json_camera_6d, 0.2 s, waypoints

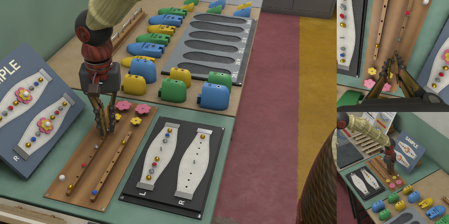R -162 34 955, 0 79 61, -100 2 -2, 9. Camera 651, 0 -79 -62
{"arm": {"position": [-0.162, 0.034, 0.955], "rotation": [0.030, 0.614, -0.788, -1.000, 0.017, -0.024], "gripper": 0.009}}

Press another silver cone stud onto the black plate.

{"arm": {"position": [-0.162, 0.031, 0.952], "rotation": [0.030, 0.615, -0.788, -1.000, 0.016, -0.025], "gripper": 0.000}}
